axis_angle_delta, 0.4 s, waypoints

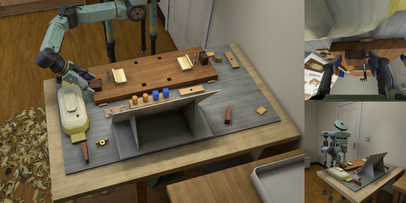R 611 -320 80, 6 63 -78, -100 10 0, 72. Base. Camera 1603 -308 1120, -61 18 -78, 28 96 1

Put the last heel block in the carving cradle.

position: 0.0 0.0 0.0; gripper: 4.2
